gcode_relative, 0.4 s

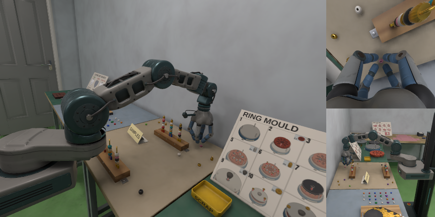R 718 -147 52, 0 0 -100, 94 34 0, 24, tips 0 -21 158, 21 0 157, 0 21 158, -21 0 158. Base. Camera 79 -560 442, 64 71 -31, 76 -65 7

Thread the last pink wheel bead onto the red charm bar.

G91 G1 X0.0 Y0.0 Z0.0 A-0.2 B-0.2 C-0.1 S27.8
M100 (thumb) 0.0 -5.9 1.5
M100 (index) 7.5 0.0 1.2
M100 (middle) 0.0 5.0 1.2
M100 (ring) -7.9 0.0 2.0
